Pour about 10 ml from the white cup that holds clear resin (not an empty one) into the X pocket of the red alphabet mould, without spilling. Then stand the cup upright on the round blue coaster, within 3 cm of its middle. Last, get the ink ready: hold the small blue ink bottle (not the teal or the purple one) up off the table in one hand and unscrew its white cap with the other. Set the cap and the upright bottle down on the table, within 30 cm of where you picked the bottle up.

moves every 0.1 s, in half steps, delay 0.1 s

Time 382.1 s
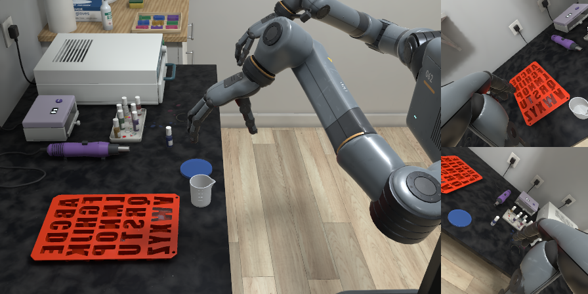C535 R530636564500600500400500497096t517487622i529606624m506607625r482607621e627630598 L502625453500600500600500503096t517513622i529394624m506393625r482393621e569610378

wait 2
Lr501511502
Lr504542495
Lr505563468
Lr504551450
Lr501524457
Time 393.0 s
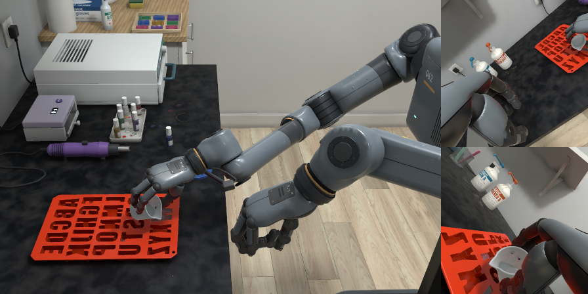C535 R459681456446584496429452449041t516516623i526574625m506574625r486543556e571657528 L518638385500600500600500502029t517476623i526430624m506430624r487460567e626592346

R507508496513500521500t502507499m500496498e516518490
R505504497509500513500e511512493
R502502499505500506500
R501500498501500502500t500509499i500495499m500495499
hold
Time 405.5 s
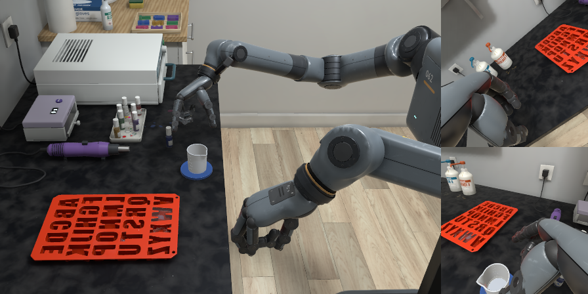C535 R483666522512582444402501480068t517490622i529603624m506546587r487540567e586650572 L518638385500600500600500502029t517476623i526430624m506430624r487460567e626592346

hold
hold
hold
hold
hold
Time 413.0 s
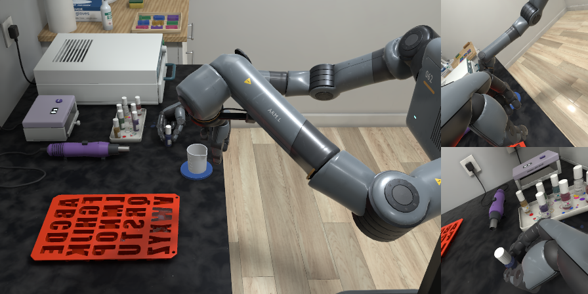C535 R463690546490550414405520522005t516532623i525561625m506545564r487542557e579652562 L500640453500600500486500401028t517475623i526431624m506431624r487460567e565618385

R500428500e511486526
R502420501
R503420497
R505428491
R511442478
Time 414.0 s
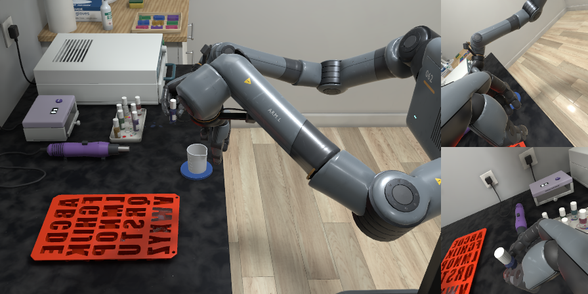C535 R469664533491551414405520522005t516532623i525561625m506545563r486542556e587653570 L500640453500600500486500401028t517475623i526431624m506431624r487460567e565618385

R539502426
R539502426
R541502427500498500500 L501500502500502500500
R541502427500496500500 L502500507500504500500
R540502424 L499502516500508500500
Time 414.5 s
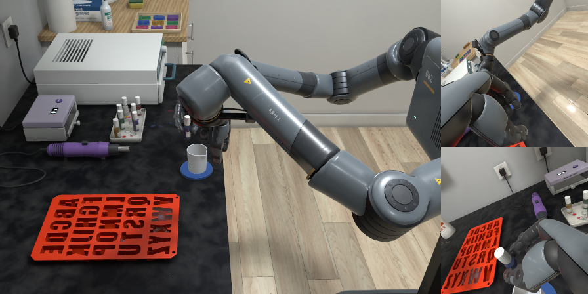C535 R481665511492550414404520520005t516532623i525561625m506545563r486542556e595662568 L500640454501600500485500401028t517475623i526431624m506431624r487460567e565618386

R540504424 L498506527499514502500
R539502426500498500500 L499510537499522502500
R540502429500496500500e509516484 L499512550500528500500
R540502429e507516483 L499512558500532500500
R538504430498498499500t503509498 L498516560499532502500
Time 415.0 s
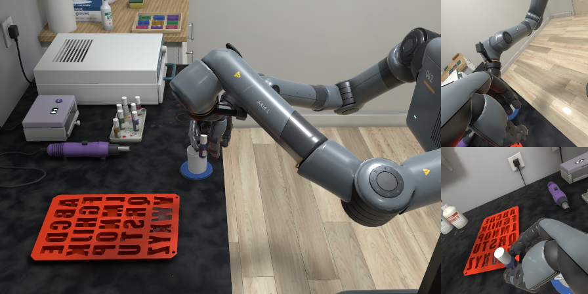C535 R492665491494551414404520518005t516532623i525561625m506545563r486542556e598668563 L500643463500600500467500406028t517475623i526431624m506431624r487460567e560616399

R534512437 L500520556499530502500
R527526452500498500500 L499526544500524500500
R518534468 L499532531500516500500
R508532486 L499534518500510500500
R501522496 L500530508
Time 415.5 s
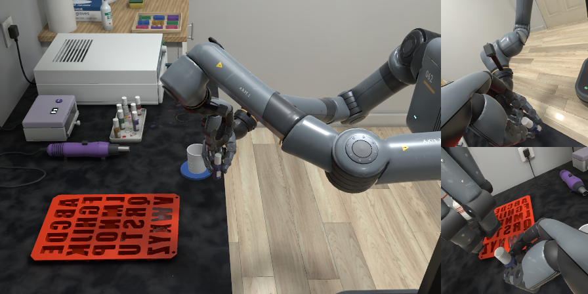C535 R499670478495550414404520517005t517531624i525561625m506545563r486542556e601672558 L499649475500600500447500415028t517475623i526431624m506431624r487460567e558615412

R500510500 L499522502
L500514500
hold
hold
R500500500
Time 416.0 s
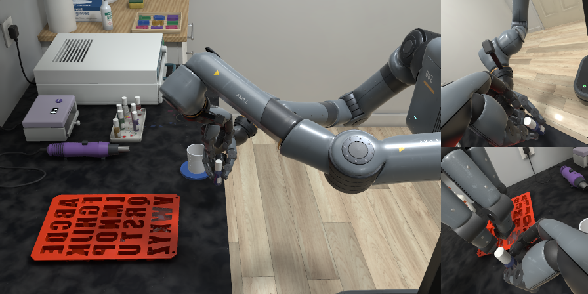C535 R499673478495550414404520517005t517531624i525561625m506545563r486542556e602673557 L499654476500600500445500416028t517475623i526431624m506431624r487460567e558617413

hold
hold
hold
hold
hold
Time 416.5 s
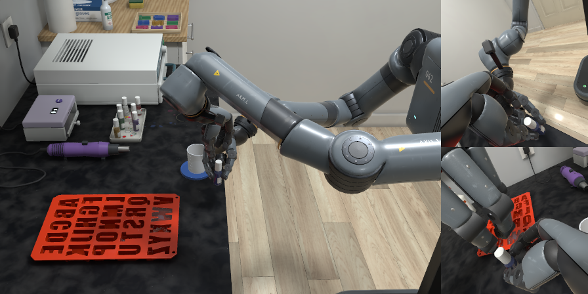C535 R499674478495550414404520517005t517531624i525561625m506545563r486542556e602673557 L499654476500600500445500416028t517475623i526431624m506431624r487460567e558617413

hold
hold
L502506501
L502512501
L504522501e502506492
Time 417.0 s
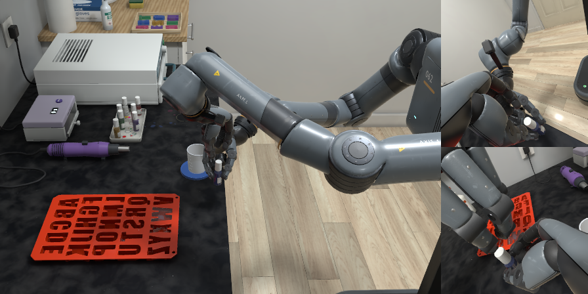C535 R499674478495550414404520517005t517531624i525561625m506545563r486542556e602673557 L499655476500600500445500416028t517475623i526431624m506431624r487460567e558617413

L504530501
L504536499
L506536500
L504526501
L502516501
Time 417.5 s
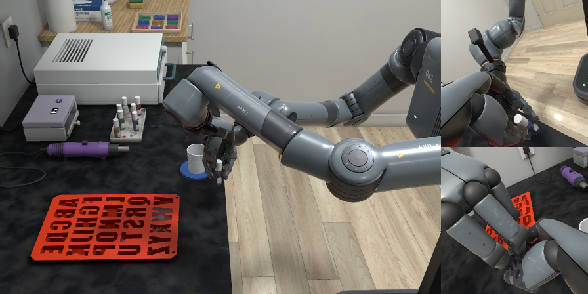C535 R499674478495550414404520517005t517531624i525561625m506545563r486542556e602672557 L501663477500600500445500416028t517475623i526431624m506431624r487460567e558621412

L502508501
hold
Lt500498500i500501500m500502500
Lt500496500i500503500m500504500
Lm500504500
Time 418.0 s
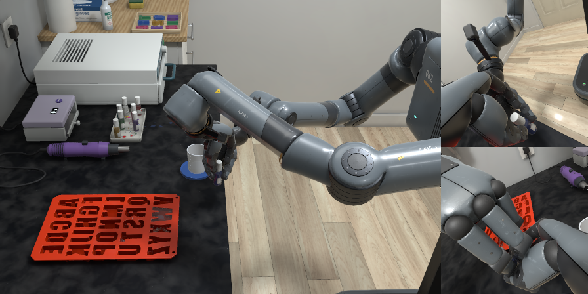C535 R499674478495550413404520517005t517531624i525561625m506545563r486542556e602673557 L501665477500600500445500416027t517475623i526431624m506432624r487460567e559622412

Lt500497500i500503500m500505500
Lt500497500i500503500m500505500
Lm500505500
Lt500497500i500503500m500505500
Lt500497500i500503500m500505500
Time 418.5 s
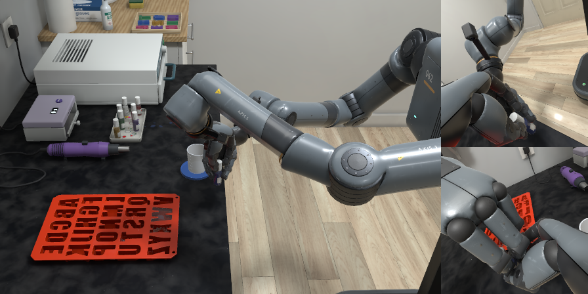C535 R499673478495550414404520517005t517531624i525561625m506545563r486542556e602672557 L501665477500600500445500416016t517470623i525436624m506439624r487460567e559622412

Lt500497500m500505500
Lt500502500i500503500m500500499
Li500503500m500499499
Li500503501m500499500
Li500503500
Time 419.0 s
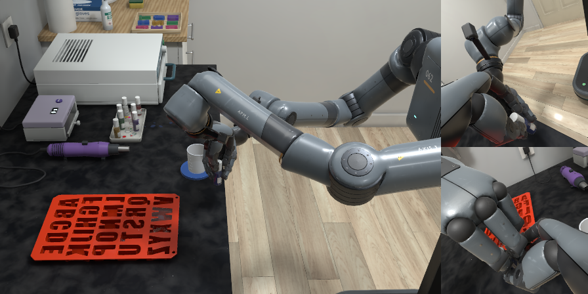C535 R499674478495550414404520517005t517531624i525561625m506545563r486542556e602672557 L501665477500600500445500416013t517470623i525441624m506442624r487460567e559622412

Li500504500m500499500
Li499505500
hold
Lt500497500i500501500m500502500
Lt500493498i500502498m500504499r500500498
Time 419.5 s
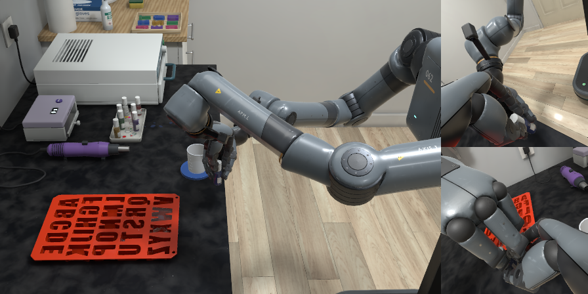C535 R499674478495550414404520517005t517532624i525561625m506545563r486542556e602672557 L501665477500600500445500416012t517471623i524444625m506441624r487460567e559622412

Li500501498m500503499r500500497
Lt500494499i500503499m500503499
Lt501494499i500505499m500503499r500500497
Lt501492499m500504499r500500497
Lr500500497
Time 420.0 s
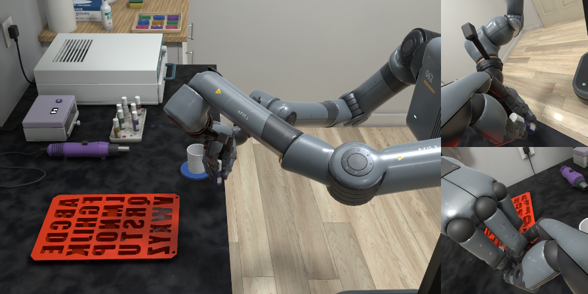C535 R499673478495550414404520517005t517532624i525561625m506545563r486542556e602672557 L501665477500600500445500416008t517469623i524444625m506443624r487460564e559622412

Lt501492498r500500497
Lm500504498r500500497
hold
Li500505498r500499498
hold
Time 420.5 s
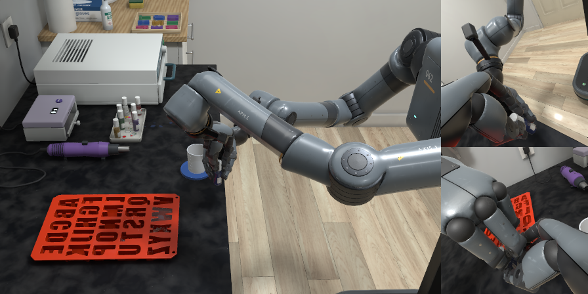C535 R499674478495550414404520517005t517532624i525561625m506545563r486542556e602672557 L501665477500600500445500416008t517468623i524444625m506444624r487460559e559622412

hold
Rt501505499i499495499 Lt501492498r500499499
Rt500501500i500499500
Rt500499500i500501500
Rt500498500i500501500
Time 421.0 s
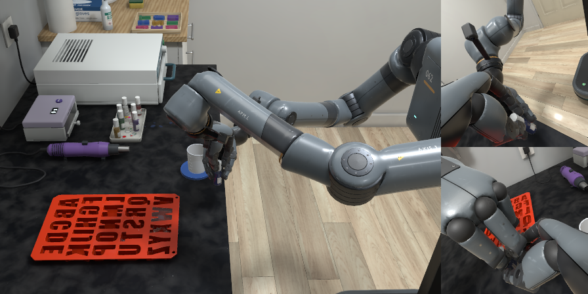C535 R499673478495550414404520517006t517531624i525562625m506545563r486542556e602672557 L501665477500600500445500416008t517468623i524445624m506444624r487458557e559622412

Rt500498500i500502500
Rt500497500i500503500
Rt500496500i500505500m500499504r500499503
Rm500500506r500499505
Rm500500506r500500506
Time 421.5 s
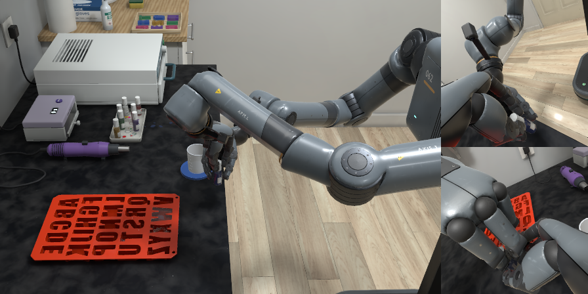C535 R499674478495550414404520517012t517526624i525566625m506544565r487542558e602672557 L501665477500600500445500416008t517468623i524445624m506444624r487458557e559622412

Rm500500506r500499506
Rm500500505r500499505
Rm500499504
hold
Rr500500501
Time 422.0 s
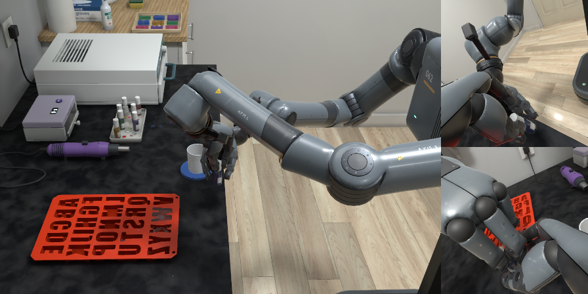C535 R499674478495550414404520517014t517525624i525568625m506544574r487541566e602672557 L501665477500600500445500416008t517468623i524445624m506444624r487458557e559622412

Rm500500501
R501500502
R501500504t500506500i499493500
hold
Rt500506499i499492499
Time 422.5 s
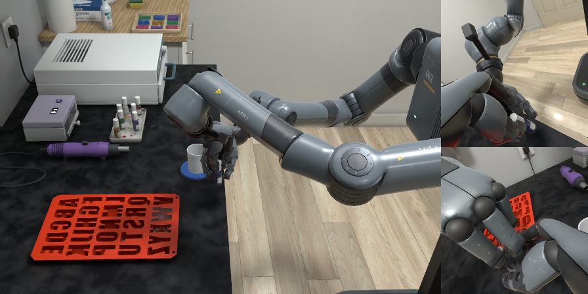C535 R499674478495550414404520517010t517528624i525565626m506544575r487541566e602672558 L501665477500600500445500416008t517468623i524445624m506444624r487458557e559622412

Rt500505500i499492499
Rt501504499i500494498
Rt501508498i499491497m500500497r500500498
Rt501510497i499490496r500500497
Rm500500497
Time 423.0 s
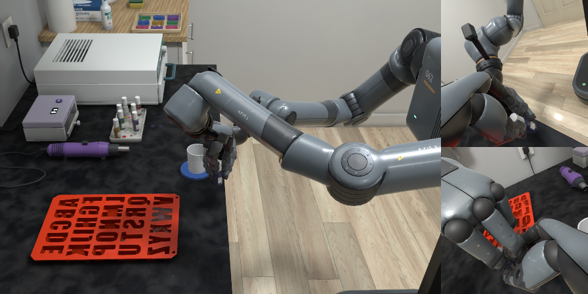C535 R499674478495550414404520517005t516531624i525561625m506544573r487541565e602672558 L501665477500600500445500416008t517468623i524445624m506444624r487458557e559622412

Rm500500497r500500497
Rm500500497r500500497
hold
Rm500500497r500500497
hold
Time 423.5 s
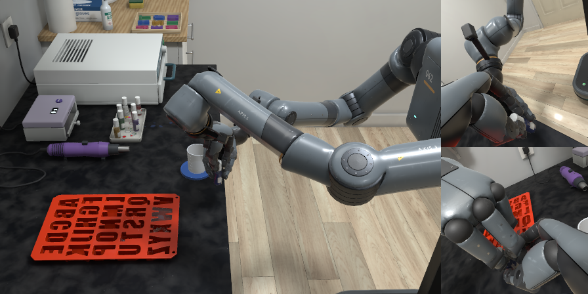C535 R499674478495550414404520517004t516531623i525561625m506544569r487541561e602672558 L501665477500600500445500416008t517468623i524445624m506444624r487458557e559622412

Rm500500497r500501497
hold
Rt503516495i499483493m500501498r500501499 Lt502486495i499507497m500506497
Rt504527489i498472486 Lt503478492i499511496m500510495
Rt505534484i497466481 Lt503476490i499512495m500511494r500499500
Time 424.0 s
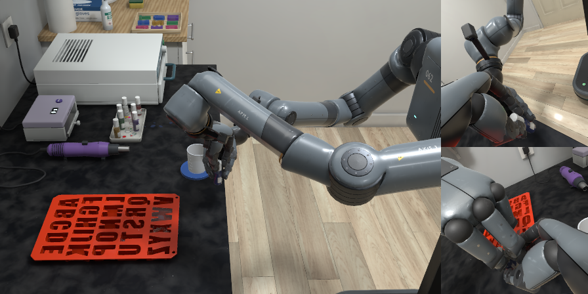C535 R499674478495550414404520517004t516531623i525560625m506544566r487542558e602672558 L501665477500600500445500416007t517468623i524445624m506444624r487458557e559622412

Rm500500499r500501499 Lt502477491i499513495m500512494
R500500500t507532485i497466481 Lt503476491i499514494m500513494
Rm500500499 Lt503473489i499517493m500515493
Rt509531486 Lt503470486i499518491m500516491
Lt503469485i498519491m500517490
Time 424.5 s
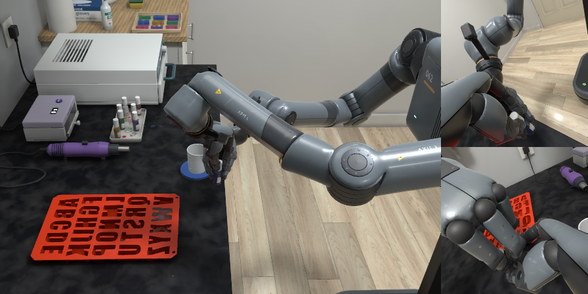C535 R499673478495550414404520517002t513534622i525560625m506545564r486543557e602672558 L501665477500600500445500416005t518465623i524444625m506444624r486457557e559623412

L501498498500482500500
L499500498498442499500
L497500495498410499500
L498500493500398500500
L499500496500396500500t506470486i499516493m500520489r500500499e532516416
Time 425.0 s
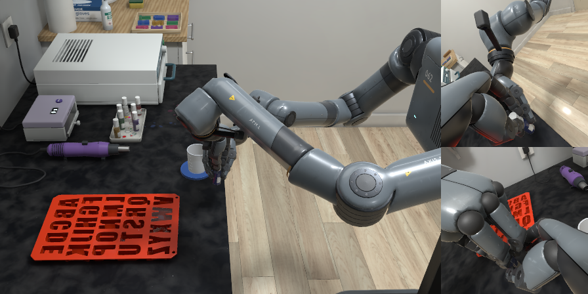C535 R499674478495550414404520517002t514535622i525561625m506545564r486543557e601672557 L501665477500600499489499401004t515465622i524446624m506442625r486457557e564629395

L499502498500396500500
Rt509529487i497463479 L498500499499416502500
L499500498499456502500t511469486i499512495m500522488
L497500497500486500500
hold
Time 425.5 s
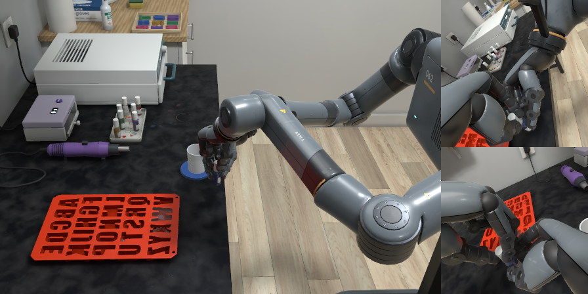C535 R499673478496550414404520517000t514536621i525562626m506545564r486543557e601672558 L501665477500600500553500415004t511465622i524449623m506441625r486457556e568631386

hold
Rt510527488 L496500493498476501500
L492500491498456499500
L492500491500466500500t510469485i499510495m500523487
Lt506469485m500526486
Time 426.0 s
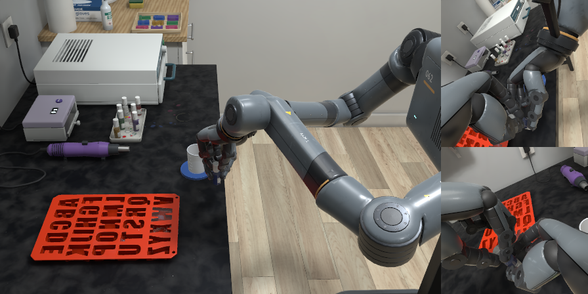C535 R499674478496550414404521517001t516536622i525563626m506545564r486543557e601672557 L500665477500600501566500425000t518463622i524452622m506441625r486457556e568631385

Lt503472486i499511494m500525486
R501498504 L497502495498498499500t500473486m500518491
Lt500472486
Li499515493
Lt500471485i499516493
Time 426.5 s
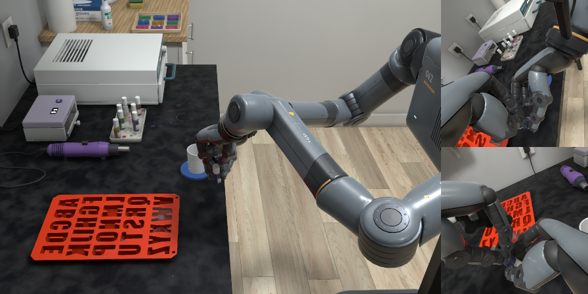C535 R499674478496551414404520517002t517535622i525562626m506545564r486543557e601672557 L500664477500600501570501429000t522460622i524450623m506446624r486457556e568632386

Lm500518490
Rt507522491i498467483m500500499r500500499 L499502496t499476489i499513494m500515492
Rt506517494i498472486 L503502497t498481493i499511496m500513494
Rt506514496i498475489 L504502499498484499500t498484494i499509497m500511495
Rt505513497i498478491 L502504499498456499500t498486495i499508497m500510495
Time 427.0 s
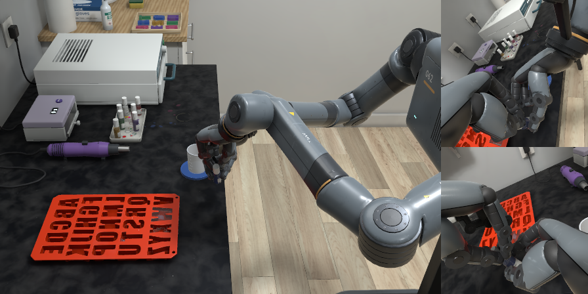C535 R499674478496551414404520517003t517534623i525562626m506545563r486543556e601672557 L500664477500600501570501429000t521461622i524450624m506446625r486457556e568632385

Rt505513496i499481492 L501504498498438499500t498488495i499506497m500509495
Rt504513496i498483493 L501504498500432500500i499507497m500509496
Rt504513496i499485494 L502504501499446502500t499488496i500506498m500508497
Rt504512497i499487495 L502502501498474501500t500490497i500505498m500505498
Rt502507498i500495498 Lt500492498i500504498r500500501
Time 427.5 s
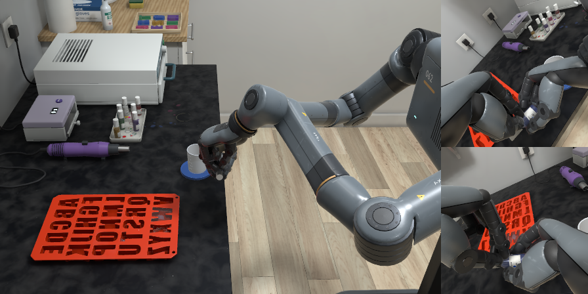C535 R499674478495550414404520517000t519535623i524554623m506545563r486543556e602672558 L500665476500600501595501470000t517460622i524450624m506453622r486457556e567635390

Rt499501500i500501501 Li500505498
Rt499499500i500502501m500500502r500500502 L502506501500500500500
Rm500500503r500499502
Rt500501500i500499500r500499503
Rm500500502 L502504501r500500499
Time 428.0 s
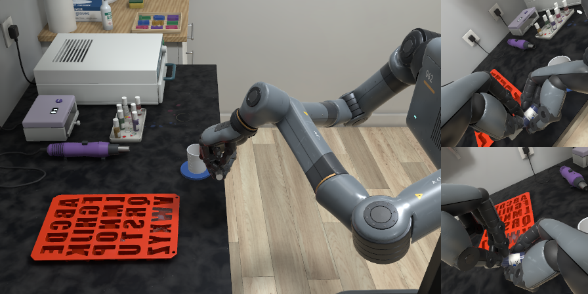C535 R499674478495550414404520517000t518535623i524554623m506545565r487542557e602672558 L500664476499600500596501474000t517460623i524449625m506452623r486457557e567635390

hold
R500498500
Rt501503500m500499501
Rr500500501
Rt500503499
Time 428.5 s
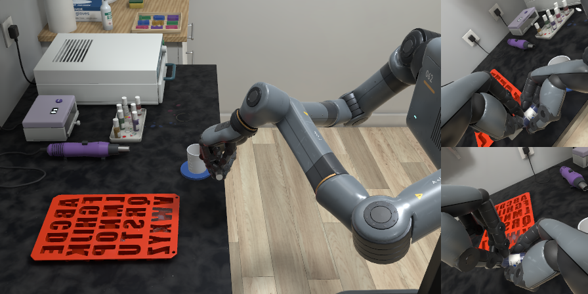C535 R499674478495550414404520517000t517535623i524554624m506544567r487542559e602672558 L500664476499600500596501474000t517460623i524449625m506452623r486457556e567635390

Rt500504499i500497499
Rt501505499i500496499r500500499
Rt501505498i500495498m500501499
Rm500501498r500501498
Rt501506498r500501498
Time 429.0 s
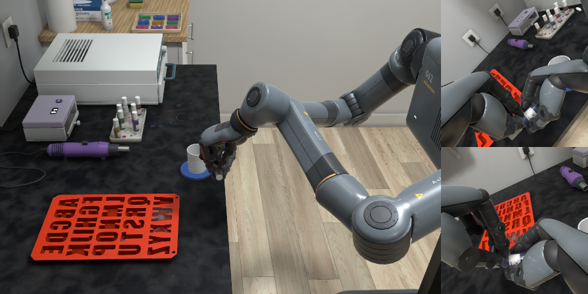C535 R499674478495550414404520517000t517536623i524554624m506544567r487542559e602672558 L500664476499600500596501474000t517460623i524449625m506452623r486457556e567635390

Rt501503500i500498500
Rt501502500r500499501
Rm500499501
Rm500499502 L502502501
Rt501503499r500500501
